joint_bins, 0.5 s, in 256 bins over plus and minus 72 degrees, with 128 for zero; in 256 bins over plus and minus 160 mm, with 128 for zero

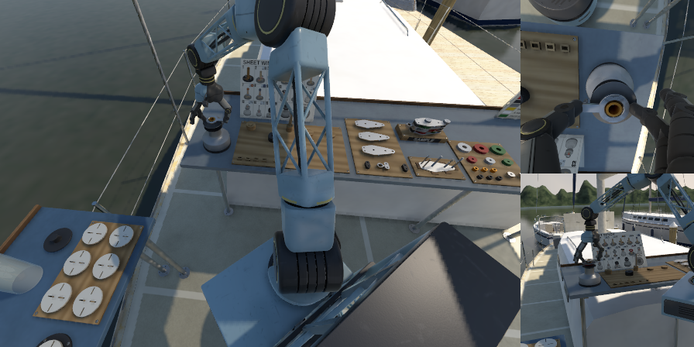R joints 31 38 33 90 -22 57 -44, 778 -107 157, 2 2 -100, 62 78 3, 76, tips 0 -52 176, 30 95 176, 0 47 178, -30 95 176. Torso joints 485. Base. Camera 2 161 770, 50 -34 -79, -56 -83 0

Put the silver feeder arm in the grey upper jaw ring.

128 129 128 128 128 128 128 102 128 128 128 128 128 128 128 128 128 128 128 128 128 128 128 128
